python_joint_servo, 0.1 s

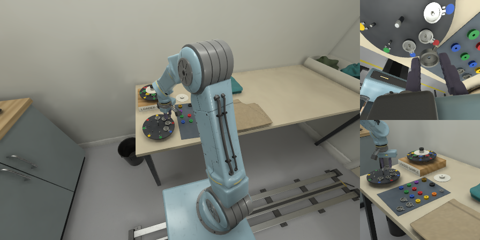R joints -14 27 2 108 -16 53 -45, 517 129 119, 0 -1 -100, 75 -66 1, 30. Torso joints 453. Camera 17 167 639, 65 -15 -74, -23 -97 0
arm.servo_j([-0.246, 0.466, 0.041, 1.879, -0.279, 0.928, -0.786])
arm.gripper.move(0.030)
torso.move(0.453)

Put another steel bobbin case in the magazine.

arm.servo_j([-0.293, 0.548, 0.090, 1.759, -0.330, 0.976, -0.864])
arm.gripper.move(0.000)
